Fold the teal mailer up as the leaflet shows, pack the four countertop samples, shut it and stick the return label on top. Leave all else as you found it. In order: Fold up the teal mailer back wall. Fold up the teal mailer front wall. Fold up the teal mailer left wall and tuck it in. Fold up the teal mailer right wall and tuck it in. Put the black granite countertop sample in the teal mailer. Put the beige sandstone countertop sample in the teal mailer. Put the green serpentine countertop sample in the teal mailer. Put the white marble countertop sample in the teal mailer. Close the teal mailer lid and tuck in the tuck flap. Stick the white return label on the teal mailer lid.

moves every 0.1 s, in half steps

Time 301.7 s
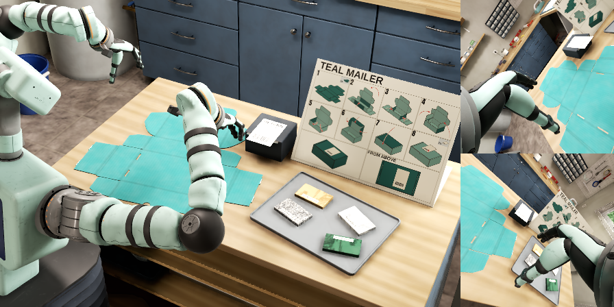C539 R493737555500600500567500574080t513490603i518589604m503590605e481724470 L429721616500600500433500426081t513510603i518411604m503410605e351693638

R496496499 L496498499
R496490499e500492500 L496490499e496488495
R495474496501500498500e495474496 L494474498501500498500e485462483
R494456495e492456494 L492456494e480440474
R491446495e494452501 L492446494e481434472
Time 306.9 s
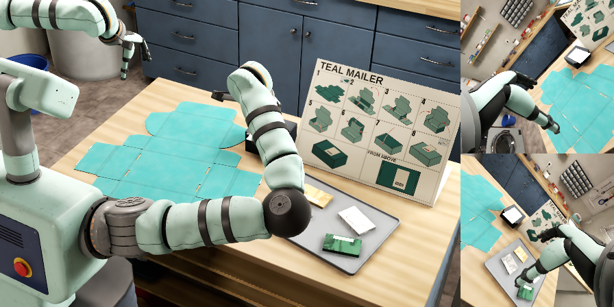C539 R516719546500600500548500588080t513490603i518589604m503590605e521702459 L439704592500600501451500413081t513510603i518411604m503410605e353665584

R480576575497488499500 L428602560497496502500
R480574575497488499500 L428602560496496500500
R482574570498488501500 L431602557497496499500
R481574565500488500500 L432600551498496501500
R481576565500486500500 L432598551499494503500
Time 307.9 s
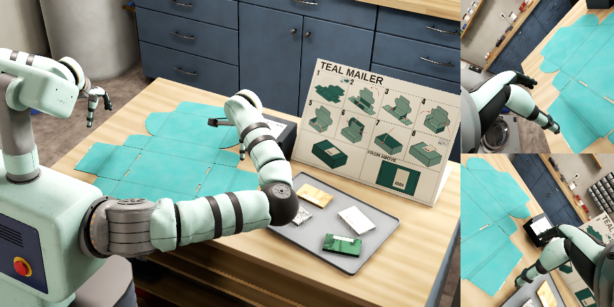C539 R508763586498600495526505596080t513490603i518589604m503590605e520730494 L403762623498600495458495409081t513510603i518411604m503410605e322698596

R495608537500496500500 L474616531
R502614520 L495616516e525558520
R506574506 L505574504
R503526498
hold
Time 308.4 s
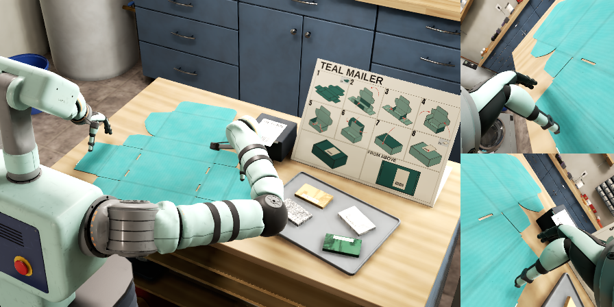C539 R508785592498600495524506597080t513490603i518589604m503590605e516742498 L400785628498600495459495409081t513510603i518411604m503410605e323709599

hold
L499496498
hold
R501496497
R501494497 L502494499
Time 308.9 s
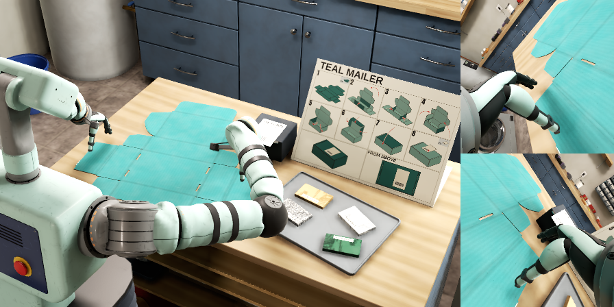C539 R508785591498600495525505597080t513490603i518589604m503590605e516742498 L400785628498600495459495409081t513510603i518411604m503410605e323709599

hold
hold
hold
R499510498 L501512497
R501524497 L501526497
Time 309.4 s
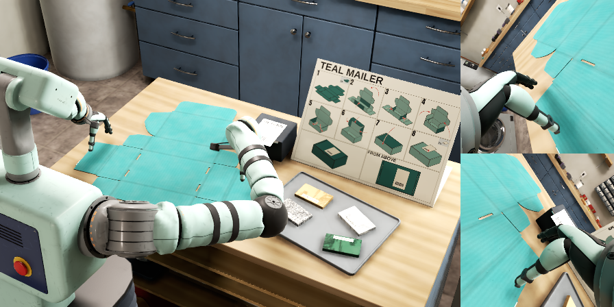C539 R508785591498600495525505597080t513490603i518589604m503590605e516742497 L401786628498600495459495409081t513510603i518411604m503410605e324709600

R501530497 L501530497
R501528497 L498528497
R499516498 L498516497
hold
hold
hold
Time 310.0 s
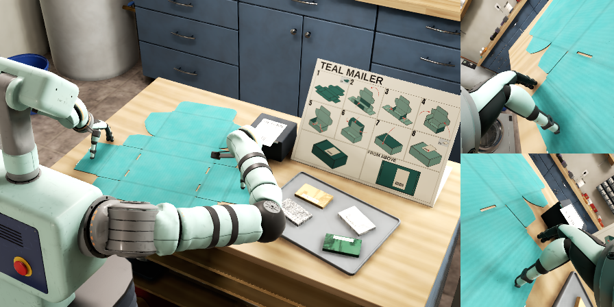C539 R508791591498600495525505597080t513490603i518589604m503590605e515746497 L401792628498600495459495409081t513510603i518411604m503410605e325713600

hold
hold
R498496497 L500496496
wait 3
R499500498 L499502498
R499504498 L499504498
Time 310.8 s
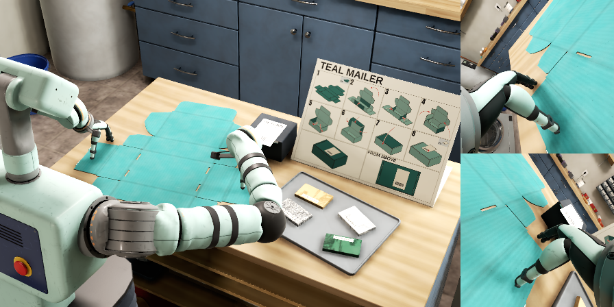C539 R508791591499600495525505597080t513490603i518589604m503590605e515746497 L401792628498600495459495409081t513510603i518411604m503410605e325713601

L499502498
hold
hold
R499502498 L499502498
R499506498 L499506498
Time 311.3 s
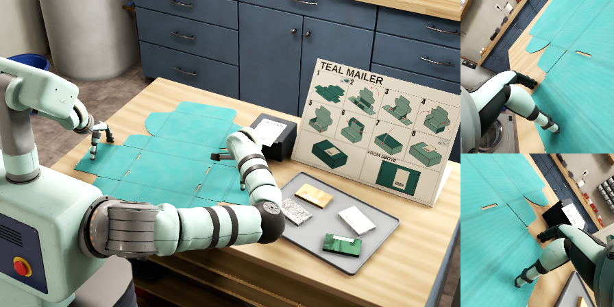C539 R508792591499600495525505597080t513490603i518589604m503590605e514746497 L401793628498600496459496409081t513510603i518411604m503410605e325714601

hold
hold
hold
R490498483 L491500489
R481494462497502499500 L484496475497504502500
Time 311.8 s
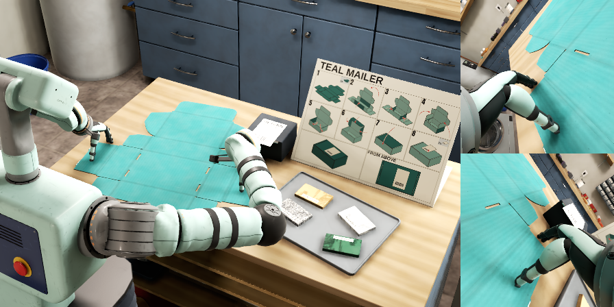C539 R507793589499600495525505597080t513490603i518589604m503591605e515746496 L400793626498600496459496409081t513510603i518411604m504408604e325714600

R470494441498506501500m501498501 L479494466498508501500
R459494427500510500500 L474494462498510501500m500503501
R455494420500512500500m500499500 L473496460498510501500m500502501
R455496420498512501500 L474498462500512500500m500501500
R456500421498510501500 L474498462500512500500
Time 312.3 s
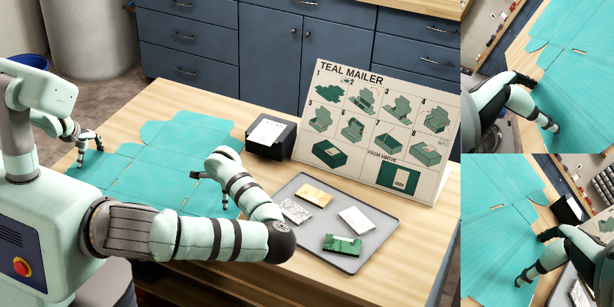C539 R496792569499600496534504594080t513490603i518589604m504589605e519746482 L393792617498600496450495414081t513510603i518411604m504411605e317713597

R457500423498510501500 L475498463498510501500
R457498423498512501500 L475498463498510501500
R459498427498510501500 L475498463500510500500
R468498442498506501500 L478498464500506500500
R479494462 L483494470
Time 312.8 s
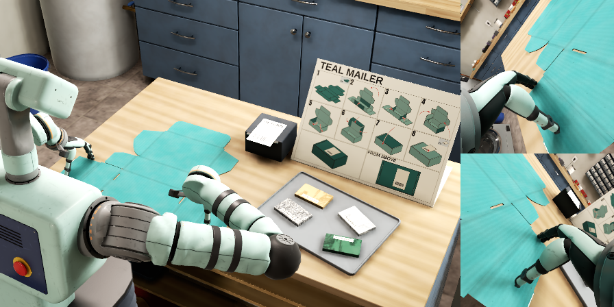C539 R486792552498600496541504591080t513490603i518589604m503590605e520745471 L387792608497600496444495417081t513510603i518411604m504410605e309712594

R489476488 L494474490497500499500e492480493
R493458508502502503500e501488511 L506454510493496495500e495466491
R474462528510508515500e499504523 L520448537477486483500
R454476541520516523500 L531450556461474471500
R445482549524518528500 L538450568455468463500
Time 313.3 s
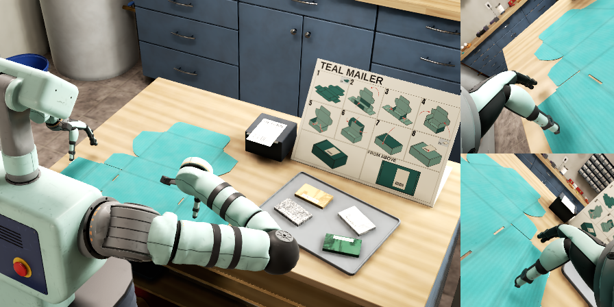C539 R478784558486599507548501587080t513490603i518589604m503589605e520746475 L392781615514596476454485413081t513510603i518411604m504411605e308706592

R441482551525518529500 L539450570454468462500
R438486548525518529500 L539452565454468462500
R439486547527518528500 L539452563454468462500
R439486547527518528500 L539454563454466462500
R439486547525518529500 L541454562454466462500
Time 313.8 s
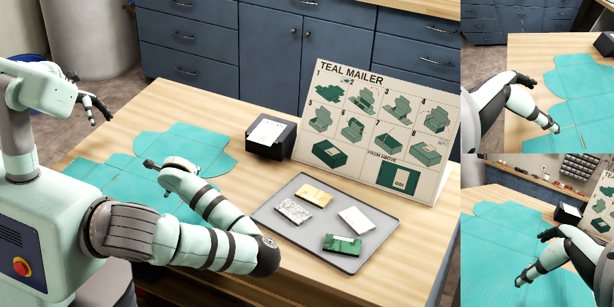C539 R461781573464587534563496577080t513490603i518589604m503589605e512760485 L405768633556566449471458414081t513510603i518411604m504411605e313707595

R440486549525520529500 L541456562454468462500
R445488544524518528500 L538460557456470463500
R464492527517510518500 L523474533473480476500
hold
L502494495
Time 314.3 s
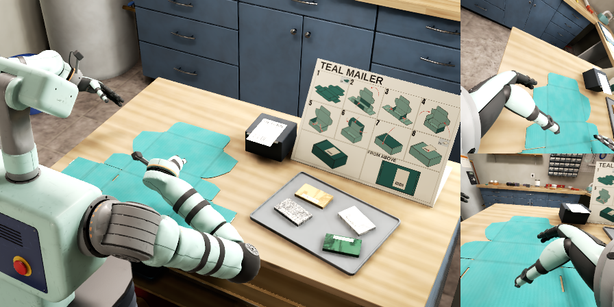C539 R451779582455574549571497570080t513490603i518589604m503589605e501772491 L412760643576538447475442422081t513510603i518411604m504411605e318715598

R502496495
hold
hold
hold
R502498499 L501498497
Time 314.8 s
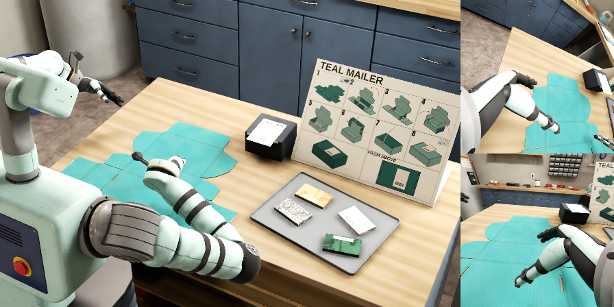C539 R451779582455574549571497570080t513490603i518589604m503589605e501772491 L412760643576538447475443422081t513510603i518411604m504411605e318715598

hold
hold
B499500500
B491502500
B477506501
B463509501
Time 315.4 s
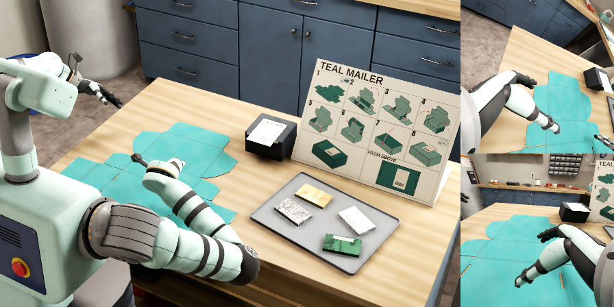C539 R449780580454574549571498570080t513490603i518589604m503589605e498772487 L410762641576539447475442422081t513510603i518411604m504411605e315714595

R488490486 B454510501
B454511502
B461509502
B475506501
hold
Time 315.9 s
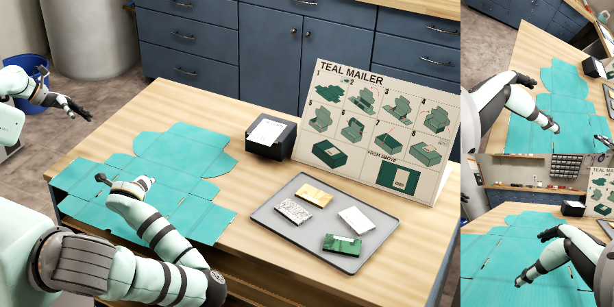C539 R431778561455574550571496570080t513490603i518589604m503589605e483771472 L391759622576538448475443422081t513510603i518411604m504411605e300715579

hold
hold
hold
hold
hold
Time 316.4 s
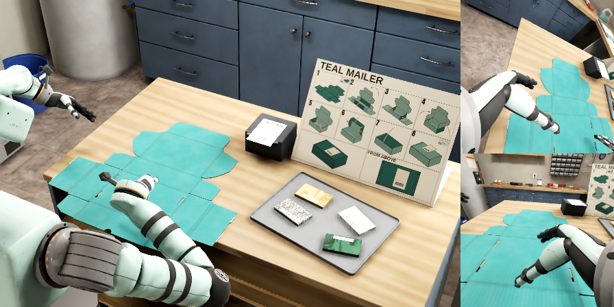C539 R433779563455574549571497570080t513490603i518589604m503589605e483772472 L393761624576538448475442422081t513510603i518411604m504411605e300715579

hold
hold
hold
hold
hold
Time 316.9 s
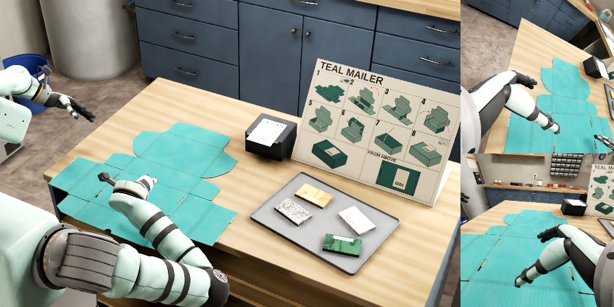C539 R433779563455574549571497570080t513490603i518589604m503589605e483772472 L393761624576538448475442422081t513510603i518411604m504411605e300715579

Rt500496499i500505498m500503499
Rt500489494i500512493m500509495
Rt499484490i500519488m500514492
Rt499484489i500516488m500515490
Rt499489491i500509492m500512491
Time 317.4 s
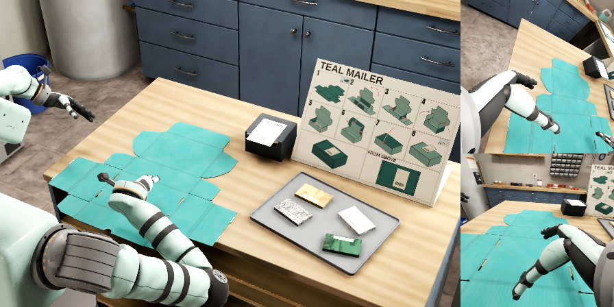C539 R433779563455574549571497570080t512475595i518605596m503602598e483772472 L393760624576538448475443422081t513510603i518411604m504411605e300715579

Ri500505494m500509493
Rm500505496
hold
R497510499505502504500t501503503i500494505m500495504 L503500501497498499500t500497501i500504501m500504500
R490546508519508514500t501509507i500488509m500489508 L509516513489490492500t500493502m500503501
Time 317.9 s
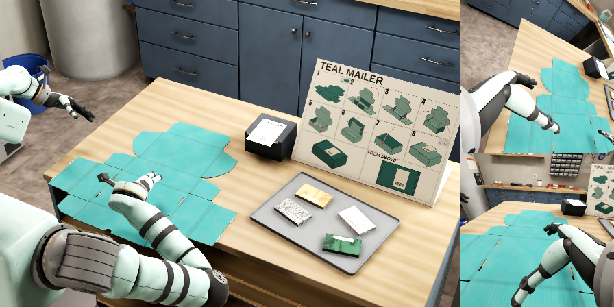C539 R433779563454574550571497570080t511469590i518610590m503611591e483772471 L393760624576538448476442422081t513510603i518411604m504411605e300715579

R485572510528512519500t501511508i500491507m500488508e460556449 L514528522483484486500t500499500i500502500m500501500e518554508
R489560504520508512500i500493505m500495504 L515532524482484485500t500499500m500501500e516564505
R495538498511502503500t500503503i500498501m500500499 L515530519483486486500i500500501e521558505
R498518496515500494500t500503501i500491504m500497501 L519528510486490492500e522550502
R499504494521500488500t500495497i500499501m500498502 L520526503491496496500e524544503
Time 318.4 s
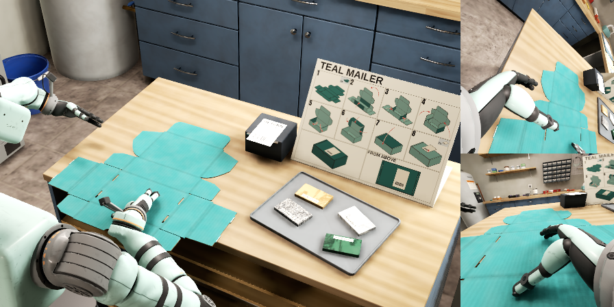C539 R430793566452560565575489565080t513480598i518597600m503600598e476781462 L398769630586521453478433429080t513507604i518414605m504414605e305729580

R500498491525500487500t500501500i500501500m500498502 L520524498495500496500e526542502
R498500492526500486500t499508503i500496501m500498501 L521524497495500496500e528540501
R496500493526500486500t499521507i500486504m500493501 L520526496496500497500e528540501
R497500495525500487500t499501500i500502499m500501500 L522528495496502497500e530542500
R500500496519500489500m500502500 L532526492495504496500e538544498
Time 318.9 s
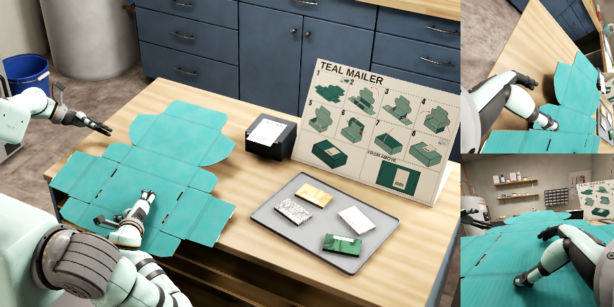C539 R430793564459550576573468561080t515489602i518588603m503595601e472785456 L403776630586516452475430433080t513507604i518415605m504414605e311740580

R501498497514500492500t498489496 L546526484494504494500e543542495
Rt497492497 L557518475496504493500
Rt497494498 L567512468498504492500
Rt497496498 L571504463499506494500
R499498498500500500500t497498499 L564500467498504496500
